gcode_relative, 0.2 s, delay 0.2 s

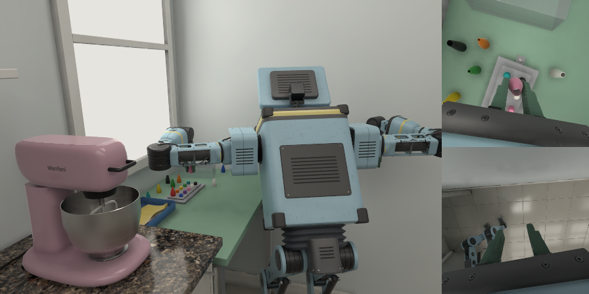R 262 -434 116, 0 0 -100, -25 -97 0, 42. L 369 479 101, 26 -7 -96, -27 -96 0, 24. Base. Camera -1231 402 609, 97 -5 -24, -6 -100 -3

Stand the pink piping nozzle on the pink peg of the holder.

T2 G91 G1 X-25.3 Y3.3 Z-4.7 A0.1 B-0.3 C-2.8 S20.6
